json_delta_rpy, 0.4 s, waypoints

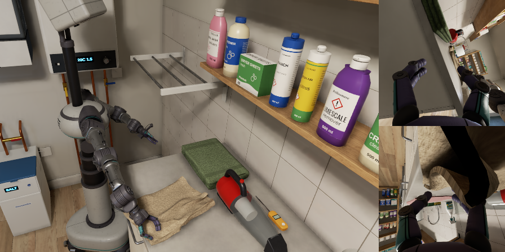R 128 -743 32, 46 -56 -69, 82 57 9, 29, tips 0 -20 96, 8 20 97, -8 20 97. L 321 -176 23, 38 -92 -8, -43 -25 87, 45, tips 0 29 96, 8 -28 97, -8 -28 97. Camera -66 -1328 843, 40 76 -51, 90 -43 6

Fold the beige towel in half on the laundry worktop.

{"right": {"position": {"x": -4.7, "y": -0.2, "z": 0.5}, "rotation": {"roll": 0.1, "pitch": -0.1, "yaw": 0.0}, "grip": 0.34, "thumb": {"thumb_x": 0.0, "thumb_y": 0.2, "thumb_z": 0.0}, "index": {"index_x": 0.0, "index_y": -0.2, "index_z": 0.0}, "middle": {"middle_x": 0.0, "middle_y": 0.0, "middle_z": 0.1}}, "left": {"position": {"x": 0.0, "y": 0.2, "z": 0.0}, "rotation": {"roll": -0.1, "pitch": -0.1, "yaw": 0.1}, "grip": 0.55, "thumb": {"thumb_x": 0.0, "thumb_y": -0.1, "thumb_z": 0.0}, "index": {"index_x": 0.0, "index_y": 0.1, "index_z": 0.0}, "middle": {"middle_x": 0.0, "middle_y": 0.1, "middle_z": 0.1}}}
